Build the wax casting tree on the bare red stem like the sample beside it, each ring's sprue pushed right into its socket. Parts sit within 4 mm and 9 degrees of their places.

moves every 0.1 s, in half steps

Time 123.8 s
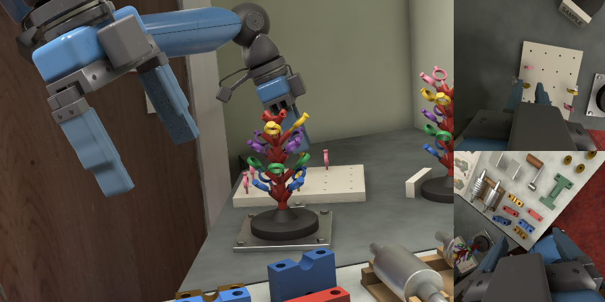C514 R476538399534594500449518416094e383516400 L520575540532595493481499402028e427508519

L504536505500496496500
L500524500
L501510498
hold
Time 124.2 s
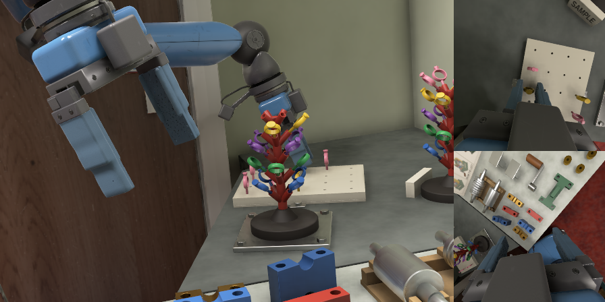C514 R476538398534594500449518416094e383516400 L521581541534594494483500401028e427508520

hold
hold
L500500500500500500493
hold
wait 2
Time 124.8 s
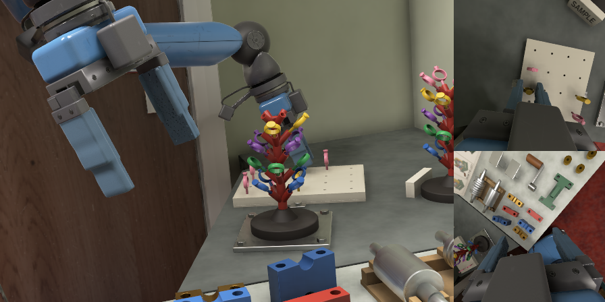C514 R476538398534594500449518416094e383516400 L521581541534594494483500401022e427508520

hold
hold
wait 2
L498486499
L498474499
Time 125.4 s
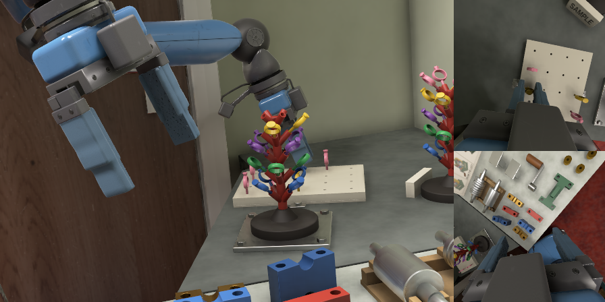C514 R476538398534594500449518416094e383516400 L521579541534594494483500401022e427508520

L497466493498494503500
L495462485495484508500
L492462471490472512500
L490464460485462519500
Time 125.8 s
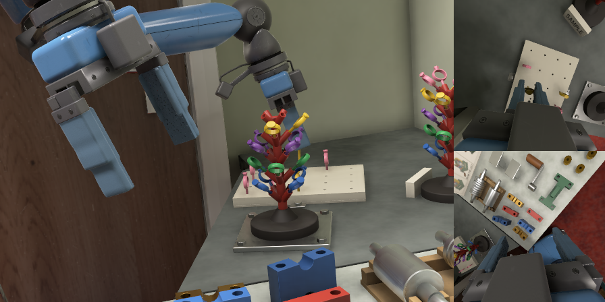C514 R476538398534594500449518416094e383516400 L520571536528596494499494400022e426509518

L487464451482454524500
L486464444479448525500
L486466441479448525500
L485464438481448526500
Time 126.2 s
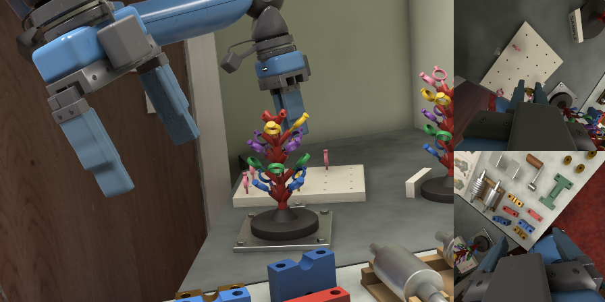C514 R476538398534594500449518416094e383516400 L516563524513598487539483410022e430507516

L485460438481448526500
L484460437481448526500
L485460435481448526500
L486458436481446526500
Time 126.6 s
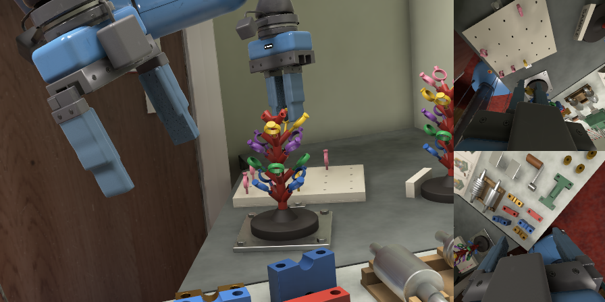C514 R476538398534594500449518416094e383516400 L513554510501597476575484435022e433506514

L485458438483446527500
L486460441483448527500
L486466444484454525500
L489474450486458522500
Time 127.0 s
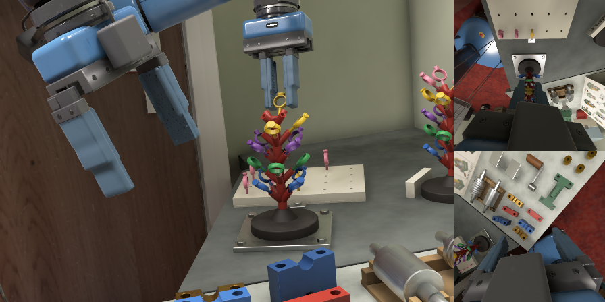C514 R476538398534594500449518416094e383516400 L510546497494593464595495469022e435505512

L492486457489468517500
L492496464492478512500
L495506475495488504500
L498510484497496501500
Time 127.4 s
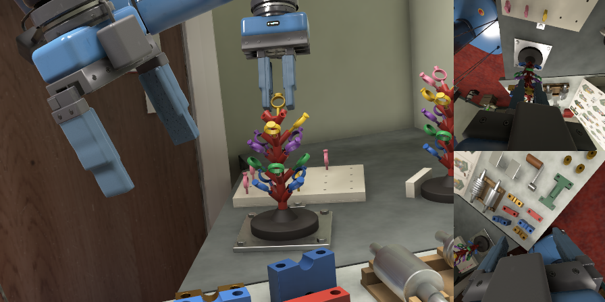C514 R476538398534594500449518416094e383516400 L509546490493591458599500483022e434506510

L498508492
hold
hold
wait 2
L497502501
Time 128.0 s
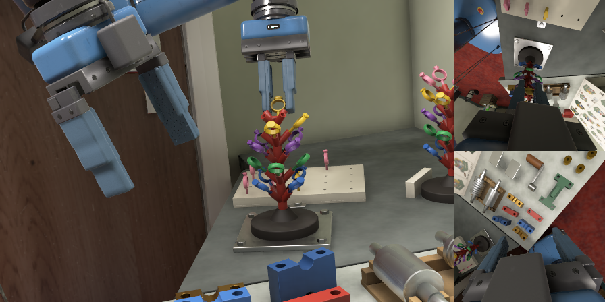C514 R476538398534594500449518416094e383516400 L509546489493590458599500483022e434506510

L497506498
L497508493
L498508492
L498510492
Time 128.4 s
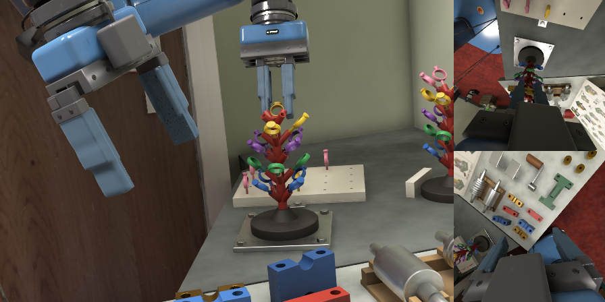C514 R476538398534594500449518416094e383516400 L508548488493590458599500483022e433506510

L498510492
L498508492
L499506494
L499504497
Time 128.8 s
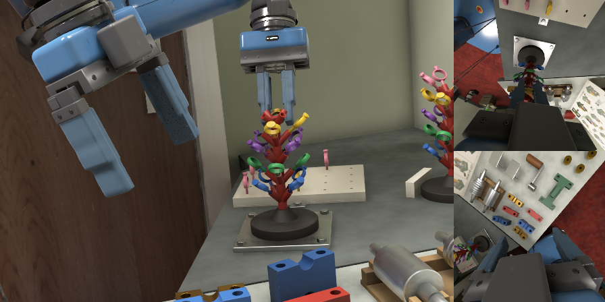C514 R476538398534594500449518416094e383516400 L508550486493590458599500483022e433506509

hold
hold
L500500500500500500506
hold
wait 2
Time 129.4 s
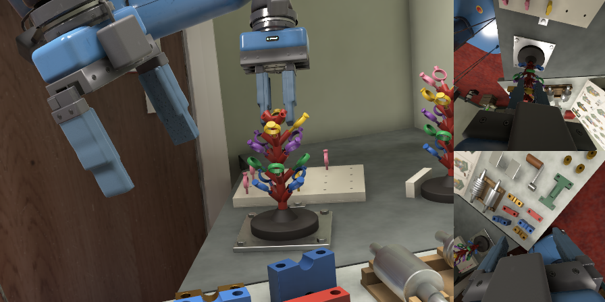C514 R476538398534594500449518416094e383516400 L508550486493590458599500483028e433506509

hold
hold
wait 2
L500490507
L504484517501502498500
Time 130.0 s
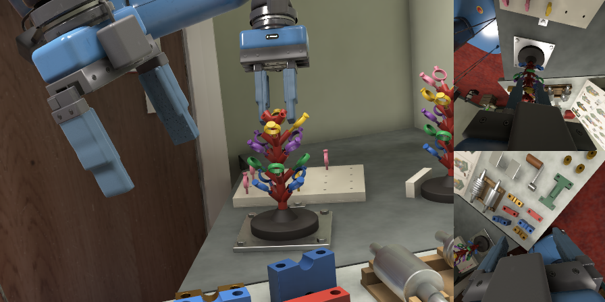C514 R476538398534594500449518416094e383516400 L508549487493591458599500483028e433506509

L505486525502510497500
L508494529502522497500
L511508531506538494500
L513522532508550491500
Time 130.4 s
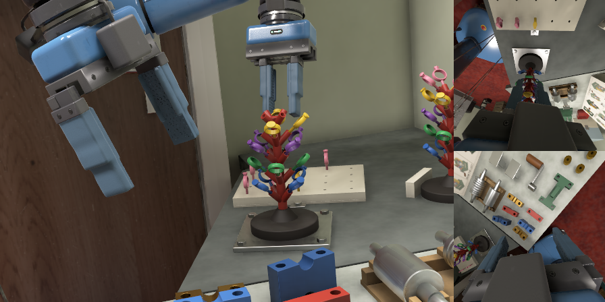C514 R476538398534594500449518416094e383516400 L510549494488592463592497462028e437504511

L512532534509558489500
L512538534509560489500
L507540533507562490500
L505542532507562490500
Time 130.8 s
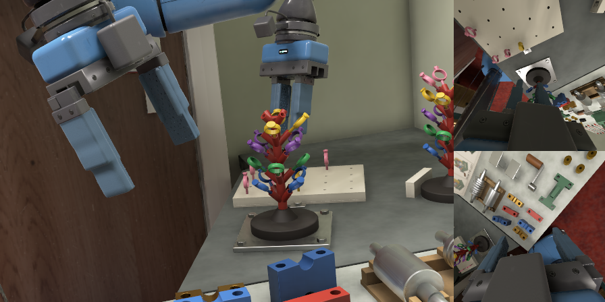C514 R476538398534594500449518416094e383516400 L512558501481595476565494425028e443500511

L505542532508562491500
L502544530508562491500
L503542528508562491500
L503540528507562493500
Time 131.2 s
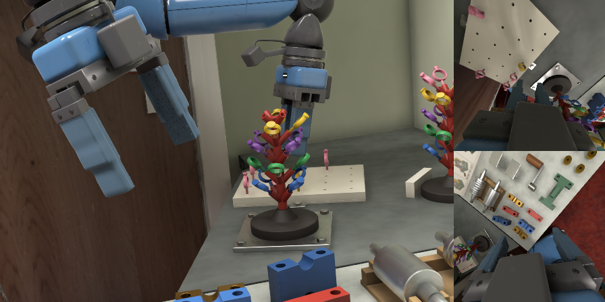C514 R476538398534594500449518416094e383516400 L513568508479597491523496403028e446498510

L506540528507560493500
L508540524505554492500
L507540519504542493500
L504538512503526495500
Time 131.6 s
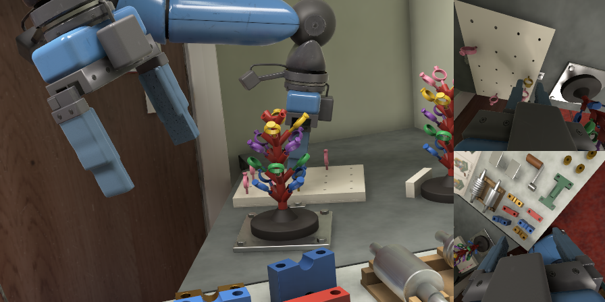C514 R476538398534594500449518416094e383516400 L515577513482598502486499401028e448497510

L501530506502512497500
L500520500
L500510500500500500500
hold
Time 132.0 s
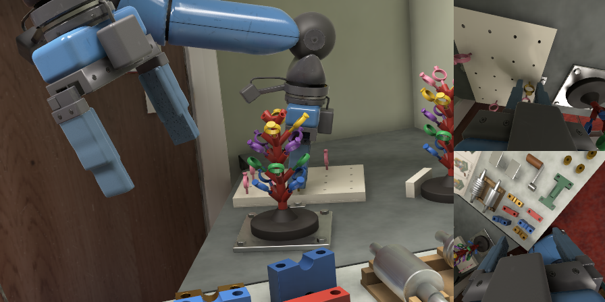C514 R476538398534594500449518416094e383516400 L515581513483598503483500401028e449496509

hold
hold
L498500499500500500493
hold
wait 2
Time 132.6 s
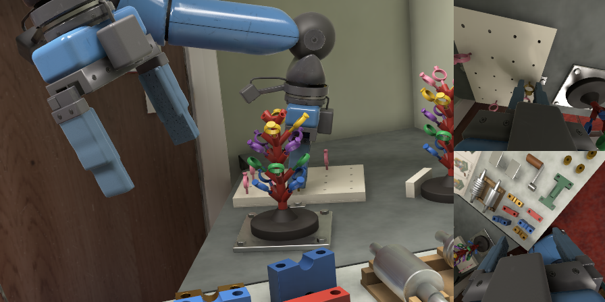C514 R476538398534594500449518416094e383516400 L514581513483598503483500401022e449496509

hold
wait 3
L500488500
L500474500
L496460495499500497500
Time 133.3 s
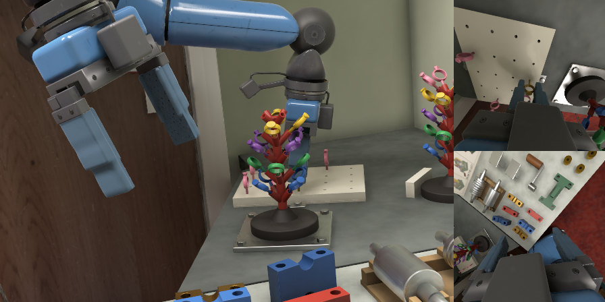C514 R476538398534594500449518416094e383516400 L515578513483599503483500401022e448497509

L489448491500498493500
L480444483500498486500
L471444472498498477500
L461438465498498470500
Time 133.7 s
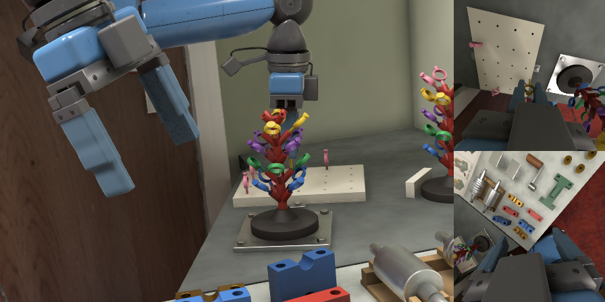C514 R476538398534594500449518416094e383516400 L511566509494600502485501401022e434506508

L456432462499500468500
L452424452498502463500
L450418441497504457500
L454428435495504456500
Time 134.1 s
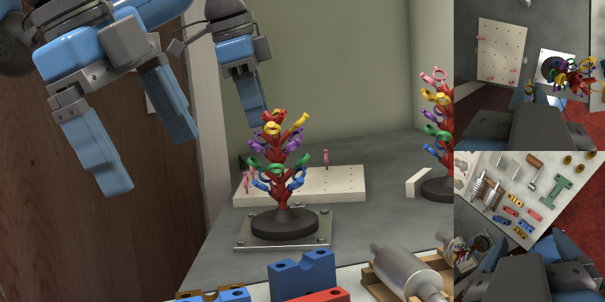C514 R476538398534594500449518416094e383516400 L501550499523597500484504401022e411514506

L461444432491504459500
L471466434489502462500
L480488439488502466500
L494508453490502475500
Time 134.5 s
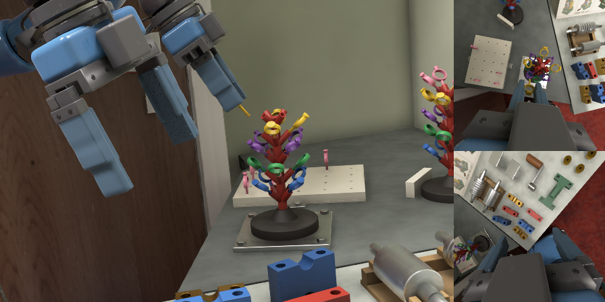C514 R475538398534594500449518416094e383516400 L494542485550586493483502401022e391516508

L506518466494500484500
L512520482497500491500
L513516492
L508508498
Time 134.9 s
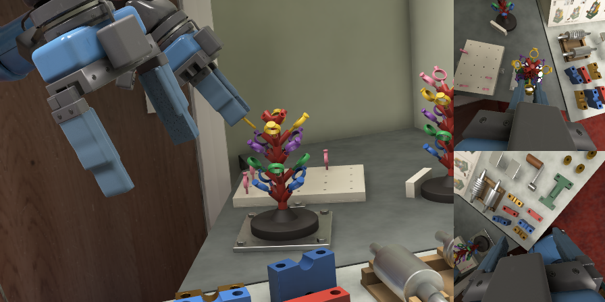C514 R476538398534594500449518416094e383516400 L496545480557582491483500401022e388516509

hold
hold
hold
hold
L503502499
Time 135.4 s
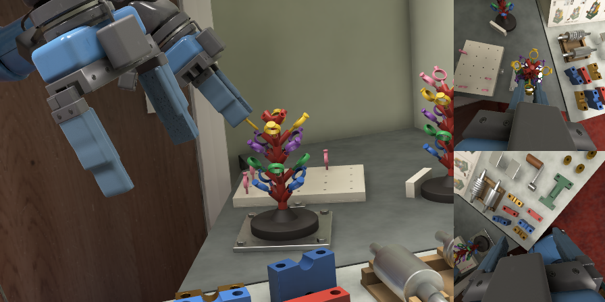C514 R476538398534594500449518416094e383516400 L496546480557582490483500401022e389516509

L504506498
L507508497
L508508498
L510510499
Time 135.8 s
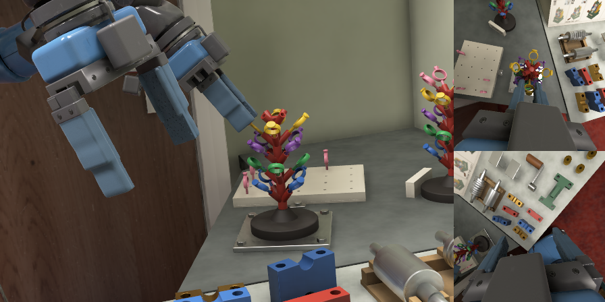C514 R476538398534594500449518416094e383516400 L498548480557582490483500401022e390516509

L510512499
L508510498
L506508499
hold
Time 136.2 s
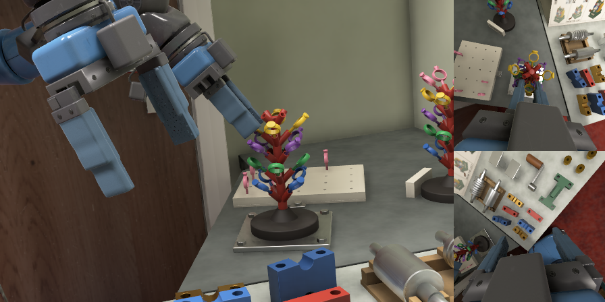C514 R476538398534594500449518416094e383516400 L499550479557582490483500401022e391516508

hold
L500500500500500500506
hold
hold
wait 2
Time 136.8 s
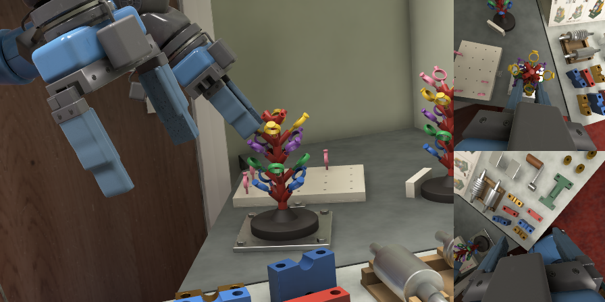C514 R476538398534594500449518416094e383516400 L499550479557582490483500401028e391516508

hold
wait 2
L492490502
L481482504
L469476511498500499500
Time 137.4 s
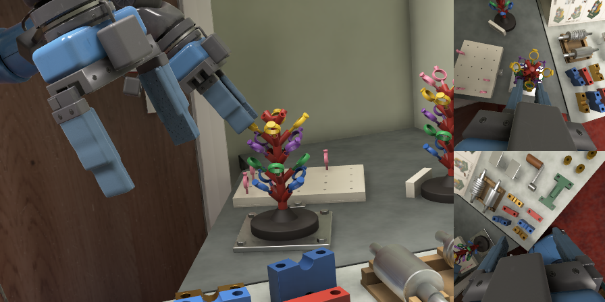C514 R476538398534594500449518416094e383516400 L497547480557582490483500401028e389516509

L461474523496502495500
L463488538495504492500
L472510551495506490500
L486538565495504485500
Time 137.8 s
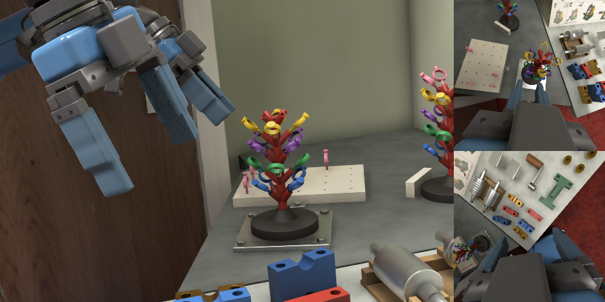C514 R475538398534594500449518416094e383516400 L490547489562577485479498402028e377515511

L500562577496502483500
L516578582498498484500
L525586583500494486500
L525584578500494486500
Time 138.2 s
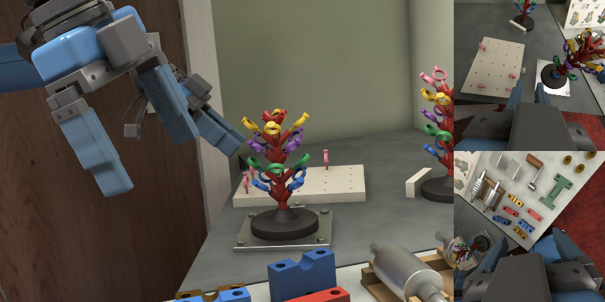C514 R476538398534594500449518416094e383516400 L493564507571569485481498402028e373514506

L519576570501494487500
L512566548502496489500
L507556526502498494500
L502540511
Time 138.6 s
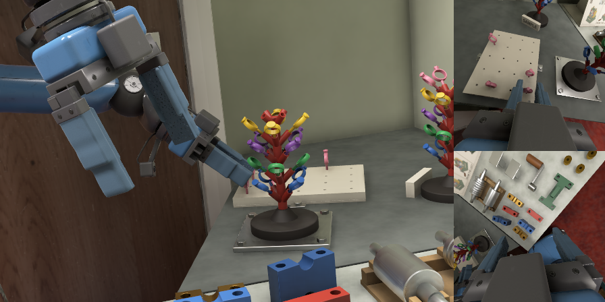C514 R476538398534594500449518416094e383516400 L496578516575564487483500401028e378515504

L501524503
L498512499
hold
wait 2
L500500500500500500493
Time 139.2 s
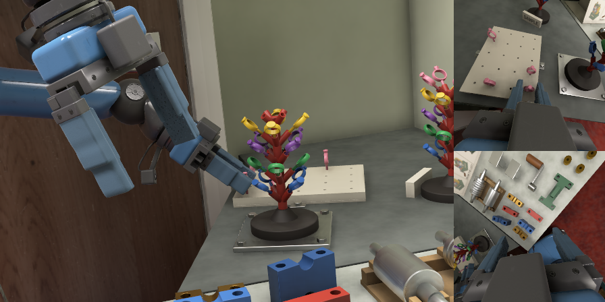C514 R476538398534594500449518416094e383516400 L496580516575564487483500401028e379515504

hold
hold
hold
hold
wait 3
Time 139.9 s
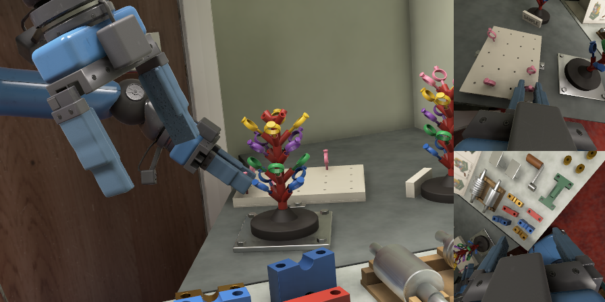C514 R476538398534594500449518416094e383516400 L496580516575564487483500401022e379515504

L500486500
L500472500
L504458493501504503500
L515444484504508505500
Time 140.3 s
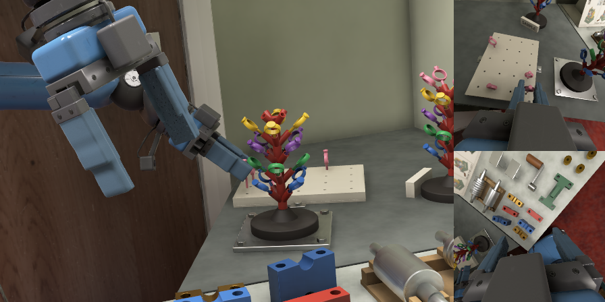C514 R476538398534594500449518416094e383516400 L497573515574566486481500402022e378515504

L534436470508516510500
L550434456512526515500
L565430447516532520500
L572426444521534523500
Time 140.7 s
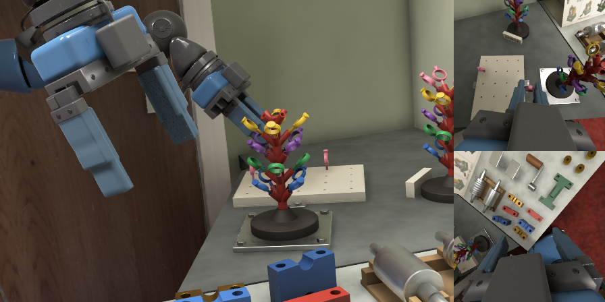C514 R475538398534594500449518416094e383516400 L508558505562576480462507408022e389516508

L569422442524534525500
L560420441525534528500
L541426433524532530500
L520438425523528531500
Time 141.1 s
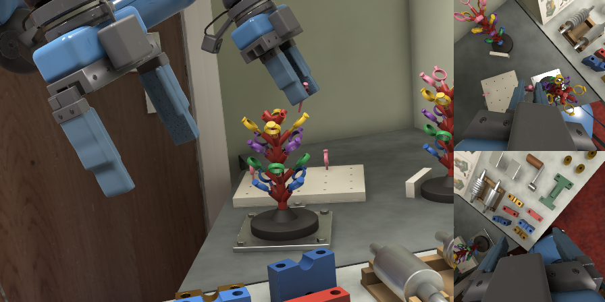C514 R476538398534594500449518416094e383516400 L520541491540590483438513422022e417513507

L499456413520528535500
L486470408518528535500
L481486416514524533500
L480498432511520526500
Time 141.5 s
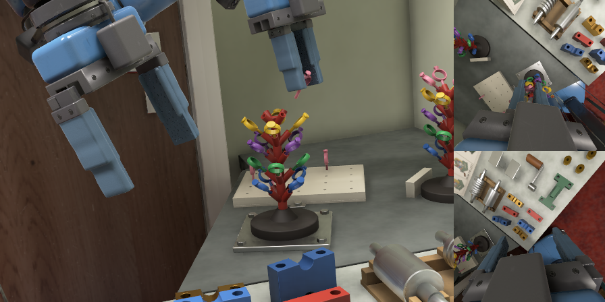C514 R476538398534594500449518416094e383516400 L517536472514599491422505437022e435505498

L481508456507514519500
L482512476503510514500
L485514493
L490512505
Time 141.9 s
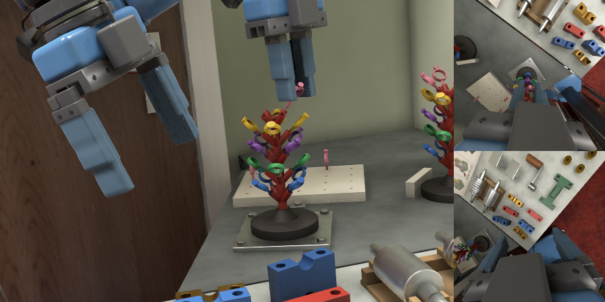C514 R476538398534594500449518416094e383516400 L513539468505600493418500442022e437503494

L496508507
hold
L500500500
hold
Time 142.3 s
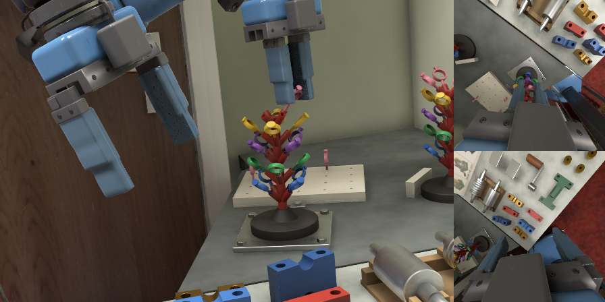C514 R476538398534594500449518416094e383516400 L513539468505600493418500442022e437503495

hold
hold
L498502503
L497504505
L496506507
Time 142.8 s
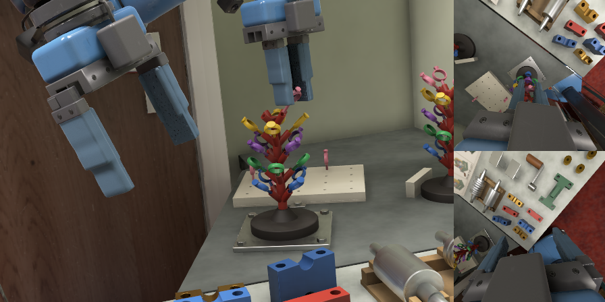C514 R476538398534594500449518416094e383516400 L513540469505600493419500442022e436504495

L495508508
L495510508
L495512508
L496510507
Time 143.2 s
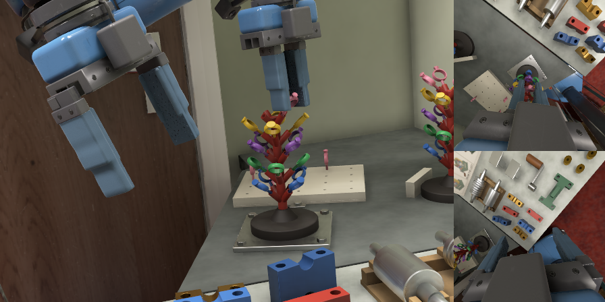C514 R476538398534594500449518416094e383516400 L512542471505600493418500442022e434505496

L495508504
hold
L499502502
hold
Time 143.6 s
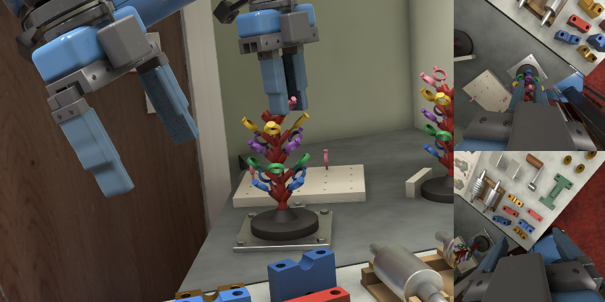C514 R476538398534594500449518416094e383516400 L511543471505600493418500442022e434505496

L499500502
L499500502502500501506
hold
L500500500500500500500
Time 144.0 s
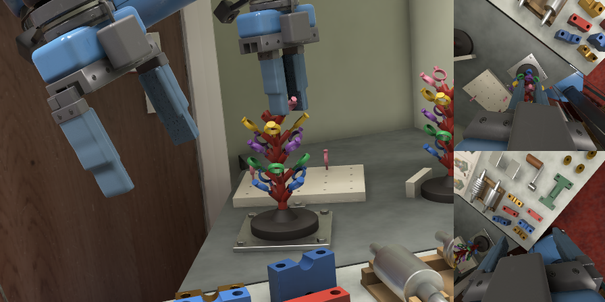C514 R476538398534594500449518416094e383516400 L511543471505600493418500442027e434505496

hold
hold
hold
L504490493
L508482488
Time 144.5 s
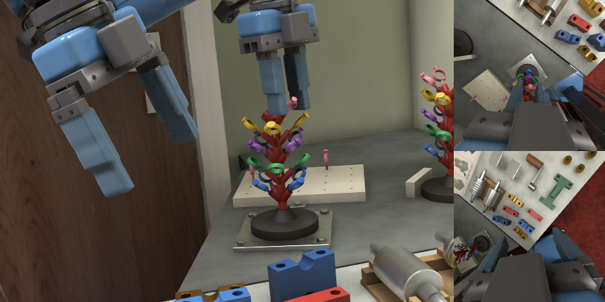C514 R476538398534594500449518416094e383516400 L512543471505600493419500442028e434505496

L505478492498498496500
L497478501493494493500
L485478519485488486500
L476482537480482480500
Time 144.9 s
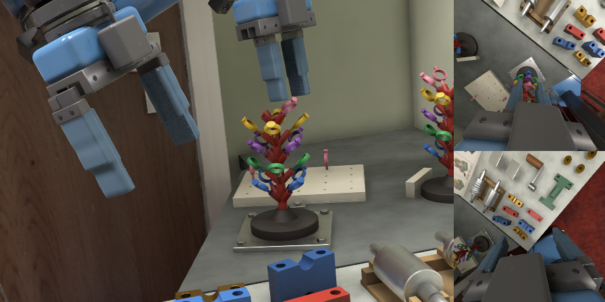C514 R476538398534594500449518416094e383516400 L511538471512599488422501438028e431507498

L468492560476476475500
L466504578475470472500
L468524589477466469500
L478544593478464467500
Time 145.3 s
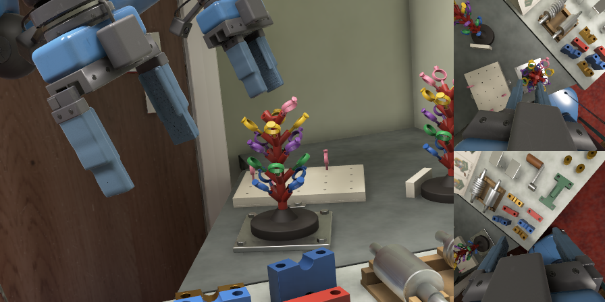C514 R476538399534594500449518416094e383516400 L504539488536590476438504422028e409514507

L492564590482464469500
L501580587484462470500
L509592575485460471500
L513598565487462472500
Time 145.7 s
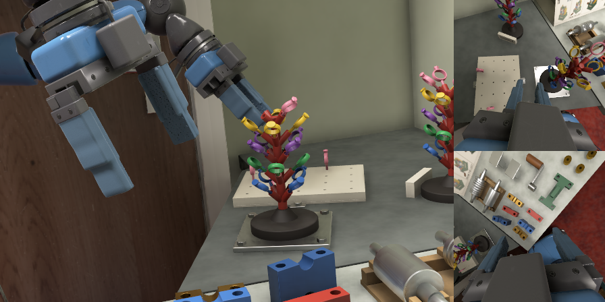C514 R476538398534594500449518416094e383516400 L504556506562575478464503407028e389516507

L511594550489468476500
L507586533492476483500
L505572518497484491500
L505556508498492496500
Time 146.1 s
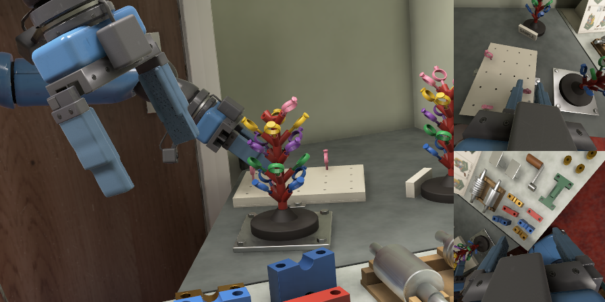C514 R476538398534594500449518416094e383516400 L506574515575565487482500402028e386516507

L502538501
L500524500
L498512499
hold
